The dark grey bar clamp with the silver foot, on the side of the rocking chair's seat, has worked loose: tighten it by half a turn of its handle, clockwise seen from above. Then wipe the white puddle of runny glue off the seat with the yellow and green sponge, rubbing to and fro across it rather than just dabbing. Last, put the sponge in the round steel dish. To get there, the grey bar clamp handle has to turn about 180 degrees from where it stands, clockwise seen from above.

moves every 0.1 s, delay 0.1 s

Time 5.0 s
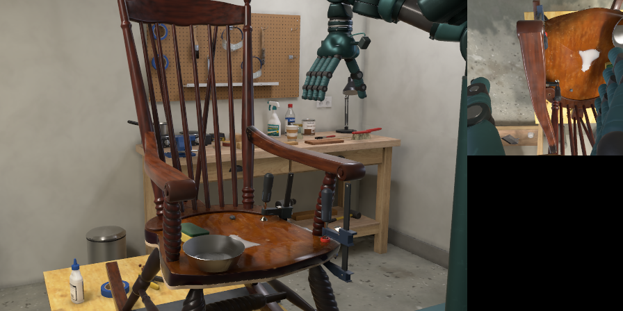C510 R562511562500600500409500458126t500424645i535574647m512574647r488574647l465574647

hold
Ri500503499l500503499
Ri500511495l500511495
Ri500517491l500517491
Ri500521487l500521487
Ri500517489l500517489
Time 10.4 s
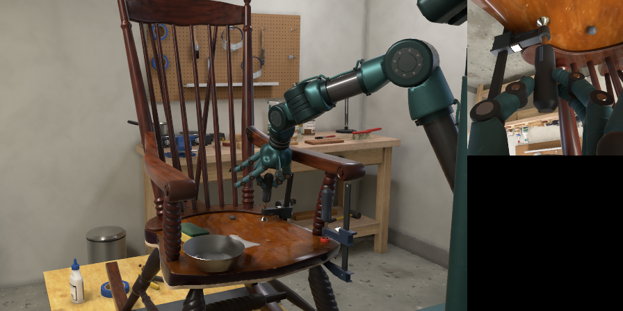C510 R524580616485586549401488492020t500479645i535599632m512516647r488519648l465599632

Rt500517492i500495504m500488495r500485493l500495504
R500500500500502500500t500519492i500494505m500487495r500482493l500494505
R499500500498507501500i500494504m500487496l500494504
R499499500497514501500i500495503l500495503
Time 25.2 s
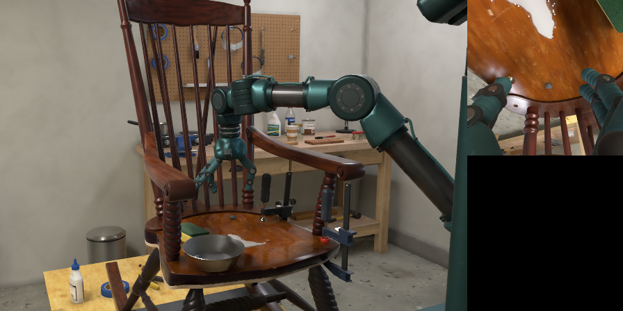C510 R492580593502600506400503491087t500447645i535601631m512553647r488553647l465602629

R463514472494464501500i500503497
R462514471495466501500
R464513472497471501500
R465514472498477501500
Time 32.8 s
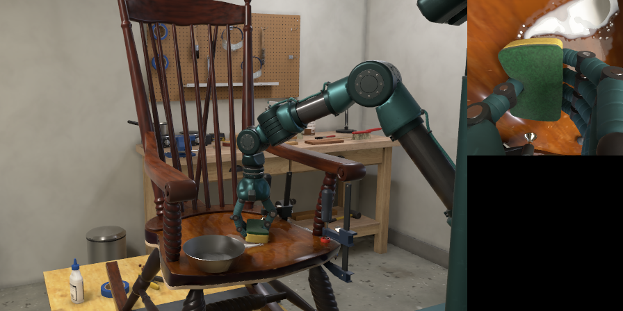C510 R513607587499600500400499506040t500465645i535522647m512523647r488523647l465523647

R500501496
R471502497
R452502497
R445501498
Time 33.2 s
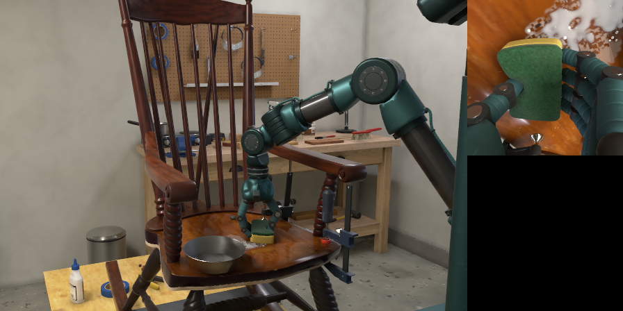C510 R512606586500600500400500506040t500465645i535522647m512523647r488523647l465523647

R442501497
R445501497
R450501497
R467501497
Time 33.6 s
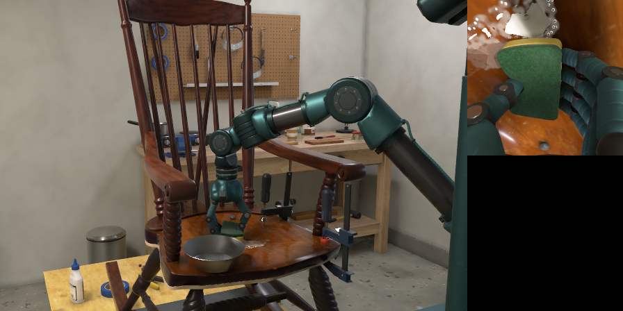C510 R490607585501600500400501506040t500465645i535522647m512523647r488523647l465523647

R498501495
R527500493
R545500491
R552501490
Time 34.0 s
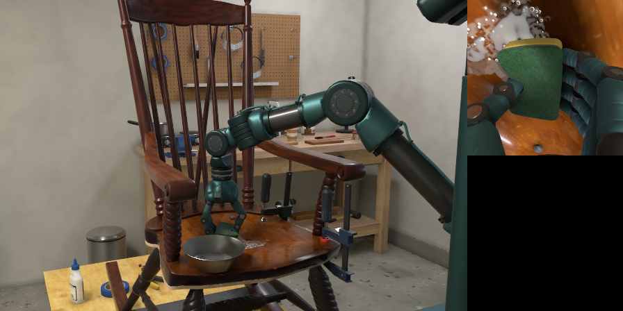C510 R491607582500600500400500506040t500464645i535522647m512523647r488523647l465523647

R555500489
R553500489
R548500490
R531501493
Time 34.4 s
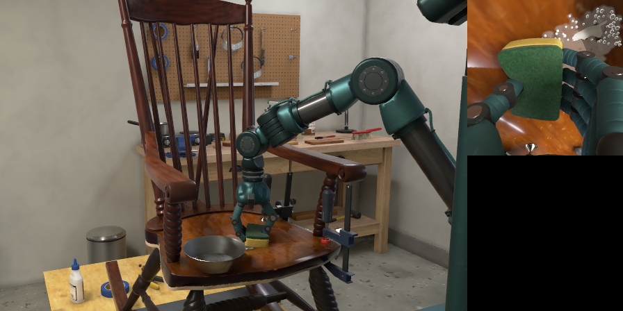C510 R512607578499600500400499506040t500464645i535522647m512523647r488523647l465523647

R501501495
R471501497
R452502497
R445501497
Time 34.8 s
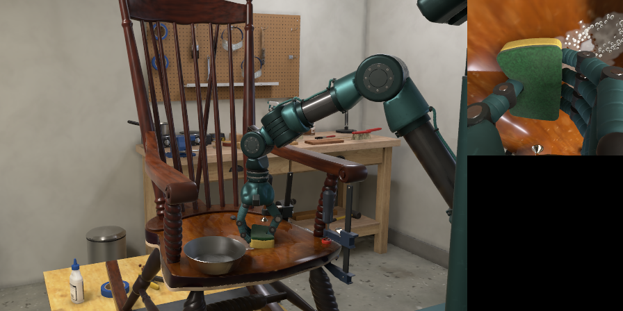C510 R511607576500600500400500506040t500464645i535522647m512523647r488523647l465523647

R443501497
R445501497
R451502498
R468501497
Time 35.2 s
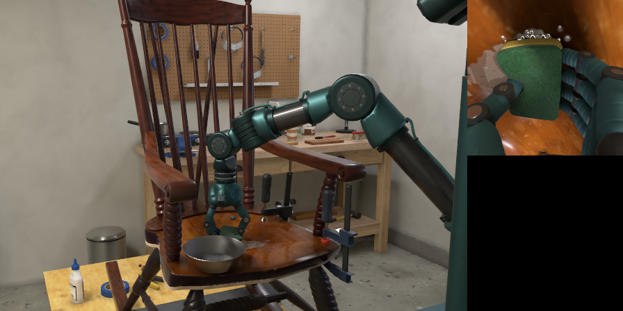C510 R489607575501600500400501506040t500464645i535522647m512523647r488523647l465523647

R498501495
R526501493
R546501491
R553501490
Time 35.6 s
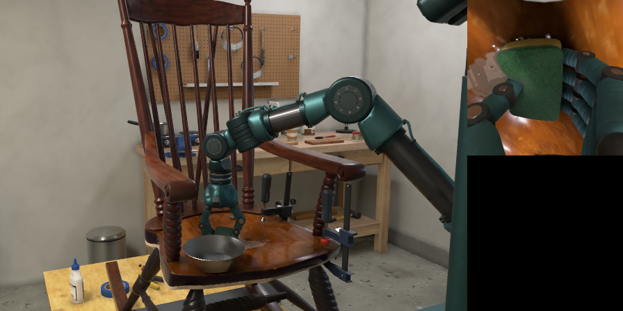C510 R491607573500600500400500506041t500464645i535521647m512523647r488523647l465523647

R556500489
R553500489
R547500491
R531501493
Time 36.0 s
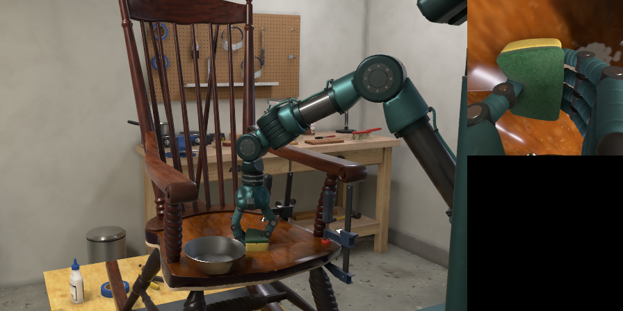C510 R512607569499600500400499506041t500464645i535522647m512523647r488523647l465523647

R501501496
R472501499
R452502501
R444501502
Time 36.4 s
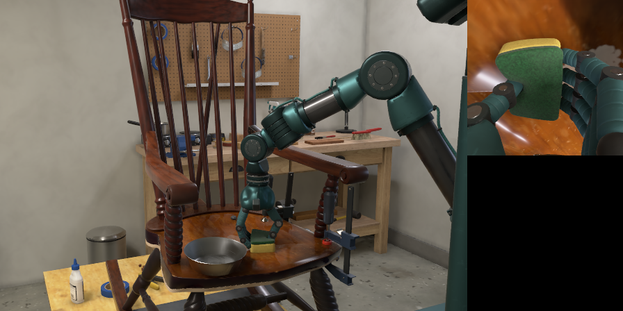C510 R510607568500600500400500506040t500464645i535522647m512523647r488523647l465523647

R442501501
R444501501
R450501501
R461501501
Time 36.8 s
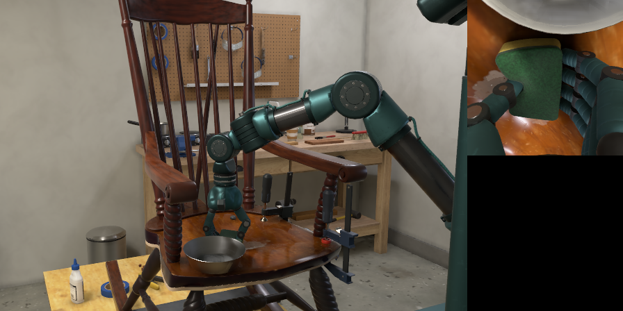C510 R487608568501600500400501506040t500464645i535521647m512523647r488523647l465523647

R477501500
hold
hold
hold
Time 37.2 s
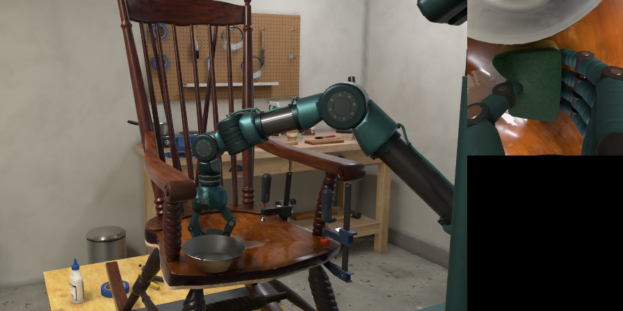C510 R482607568501600500400501506040t500464645i535521647m512522647r488523647l465523647

hold
R499502500
R507501501
R517501501501500501500
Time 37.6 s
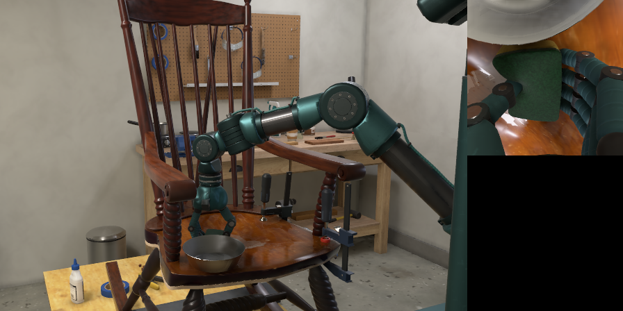C510 R482608568500600500400500506040t500464645i535521647m512522647r488523647l465523647

R528501502
R535501502
R539500503
R540501502
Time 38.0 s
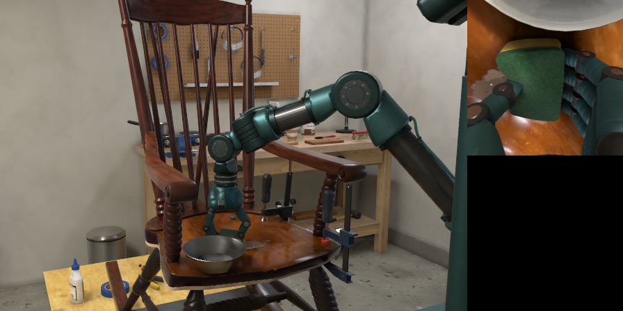C510 R493608569499600501400499506041t500464645i535522647m512523647r488523647l465523647

R540501502
R539501502
R536500502
R530501502
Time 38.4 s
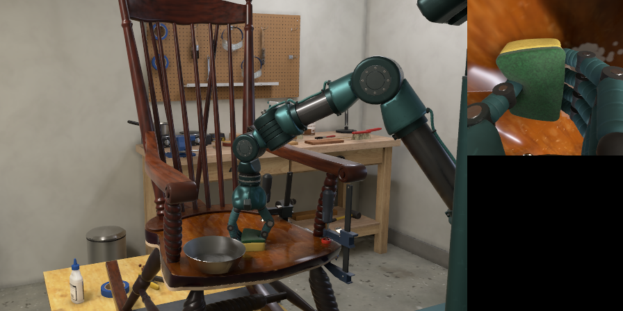C510 R509608570499600501400499506041t500464645i535522647m512523647r488523647l465523647

R510501501
R487501499
R468501498
R459501497
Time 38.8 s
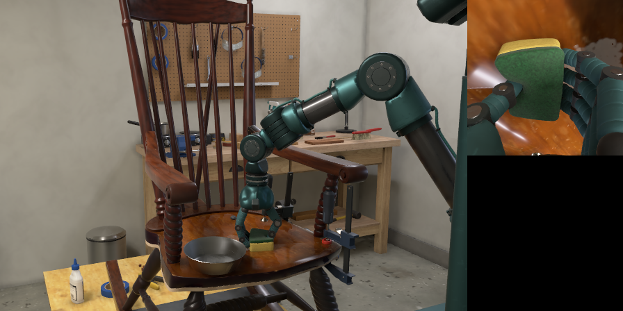C510 R511608570500600501400500506041t500464645i535522647m512523647r488523647l465523647

R454501496
R454501496
R457501496
R463501497
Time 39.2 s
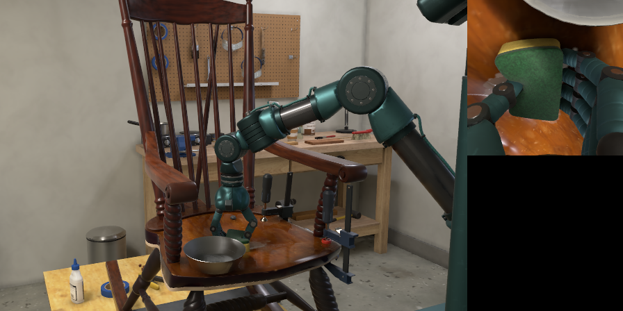C510 R494608569500600501400500506040t500464645i535522647m512523647r488523647l465523647

R475501498
R488501499
R496501500
hold
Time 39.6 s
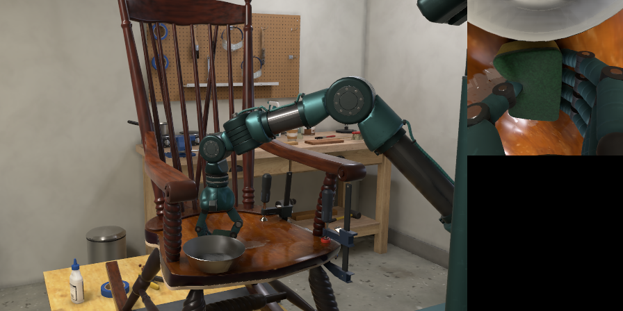C510 R486608568500600501400500506040t500464645i535521647m512522647r488523647l465523647

hold
hold
R499489500500499500500
R499476499500498500500
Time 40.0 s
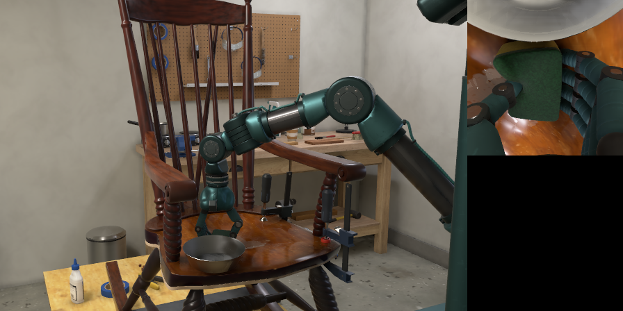C510 R486608568500600501400500506041t500464645i535521647m512522647r488523647l465523647

R499461499500496501500
R499455496500494501500
R499460483499492500500
R498473467499491499500
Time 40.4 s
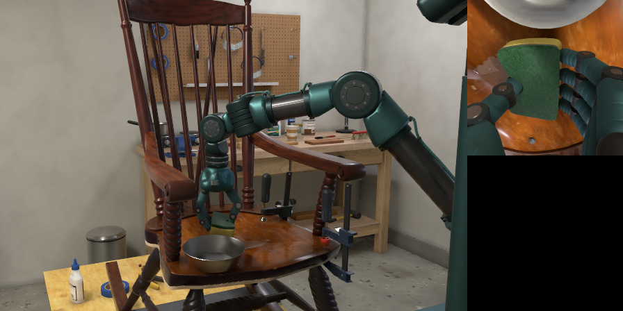C510 R486593567499600500400499500041t500464645i535521647m512523647r488523647l465523647

R498487455500491499500
R498495450500491500500
R499500453500492500500
R499500458500493500500
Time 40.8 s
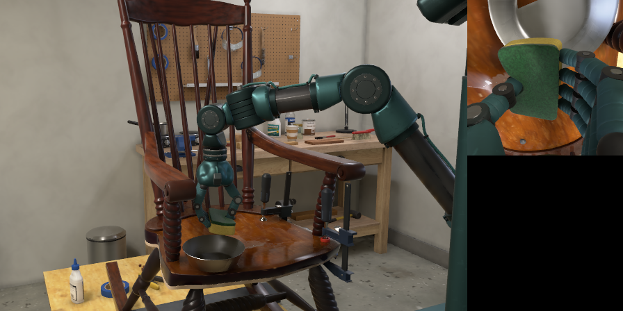C510 R485588550500600500401500487041t500464645i535521647m512522647r488523647l465523647

R499499467500495500500
R499500474499496500500
R499500486
R500500494
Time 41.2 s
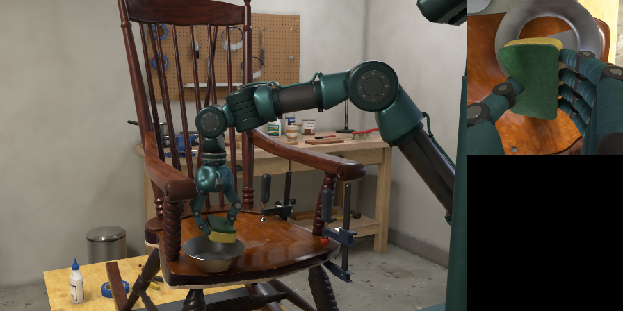C510 R485588537500600500402500480041t500464645i535521647m512522647r488523647l465523647

hold
R500500500
hold
R499503499
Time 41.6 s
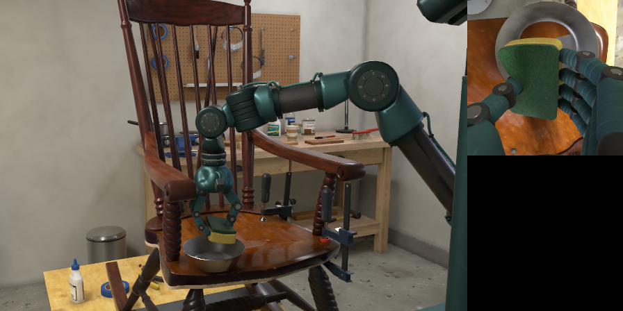C510 R485588536500600500402500480041t500464645i535521647m512522647r488523647l465523647

R500509497
R499515496501499500500
R499520495
R499522496
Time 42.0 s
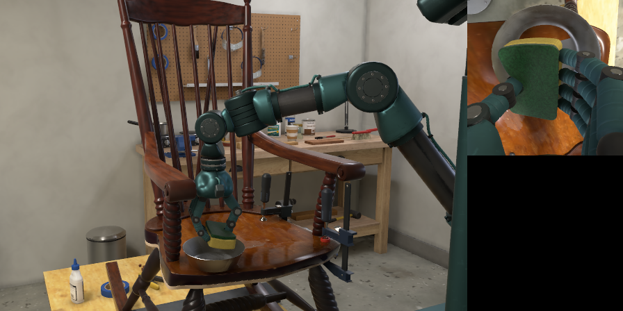C510 R485592535500600500402500480041t500464645i535521647m512522647r488523647l465523647

R500521497
R500517499
R500514499
R500510500
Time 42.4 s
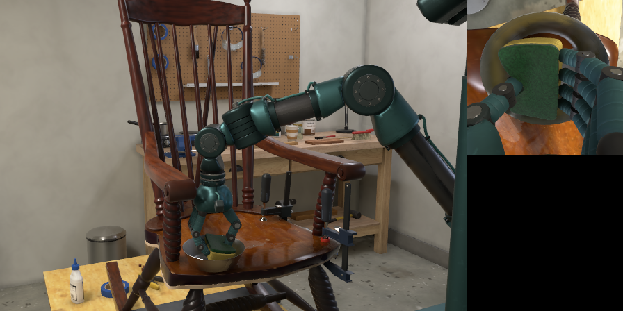C510 R485599534500600500402500480041t500464645i535521647m512522647r488523647l465523647

hold
hold
hold
hold
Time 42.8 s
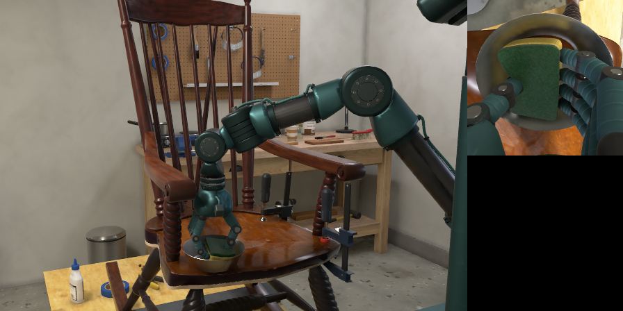C510 R485601534500600500402500480041t500464645i535521647m512523647r488523647l465523647

hold
R501500500t500505500i500501500m500499500r500499500l500499500
Rt500497501i500511501m500510501r500510501l500510501
R502500500t500489500i500520500m500521500r500520500l500521500
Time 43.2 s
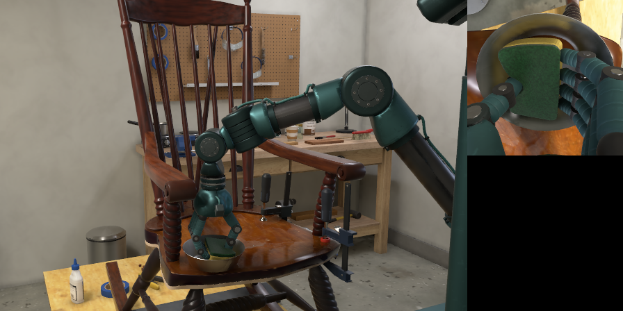C510 R485601534500600500402500480042t500463645i535523647m512523647r488524647l465523647

Rt500487499i500523499m500520499r500523499l500520499
R502499501t500488499i500520498m500520498r500520498l500519498
Rt500492499i500511499m500510499r500510499l500510499
R501499500t500496500i500504500m500504500r500503500l500504500
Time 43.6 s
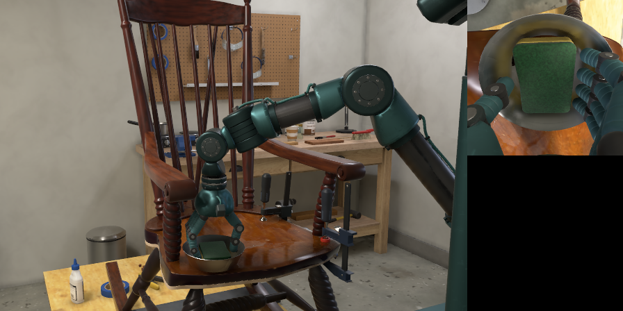C510 R486601534500600500402500480076t500452645i535547647m512546647r488547647l465546647

R501499500
R502499500r500499500
R502497500
R501488500
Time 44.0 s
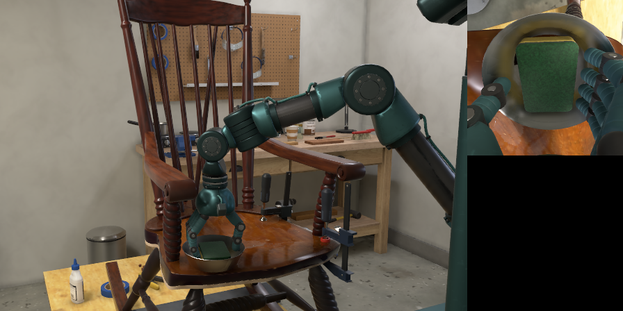C510 R486601535500600500402500480080t500450645i535549647m512548647r488548647l465548647

R500475500
R501463502
R503455504
R508452508
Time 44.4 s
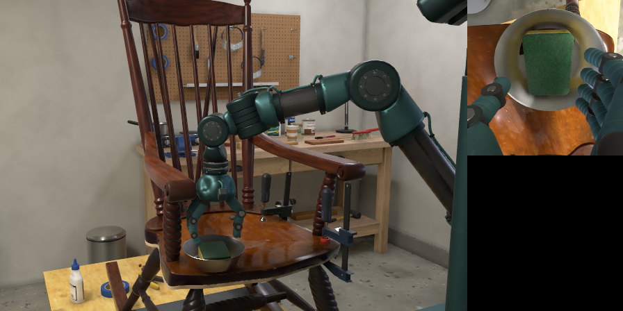C510 R487588535500600500402500479080t500449645i535549647m512548647r488548647l465548647

R511451511
R512457512
R512462512
R510470510
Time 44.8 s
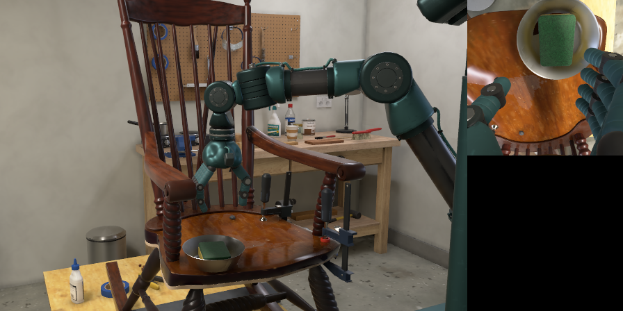C510 R491572539499600500402499479080t500449645i535549647m512548647r488548647l465548647

R507477508
R504488504
hold
hold
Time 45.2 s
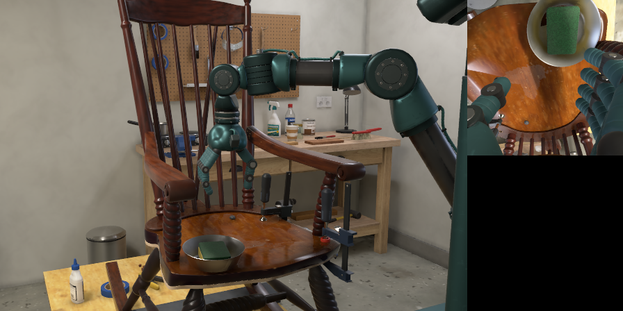C510 R493564542500600500402500480080t500449645i535549647m512548647r488548647l465548647

hold
hold
hold
hold
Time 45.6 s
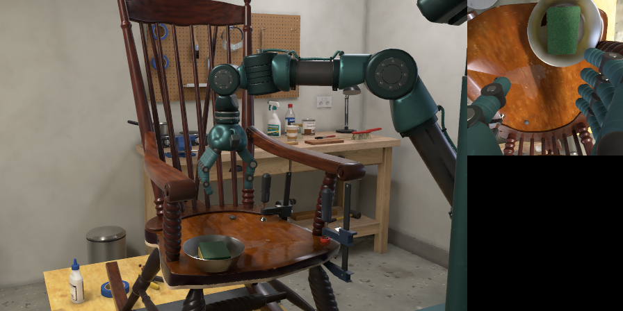C510 R493564542500600500402500479080t500449645i535549647m512548647r488548647l465548647

hold
hold
hold
hold
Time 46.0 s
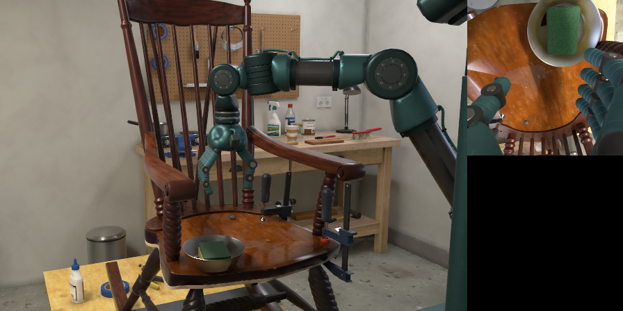C510 R493564542500600500402500479080t500449645i535549647m512548647r488548647l465548647

hold
hold
hold
hold
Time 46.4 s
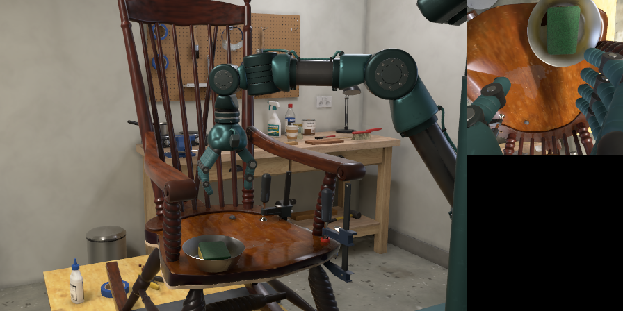C510 R493564542500600500402500480080t500449645i535549647m512548647r488548647l465548647

hold
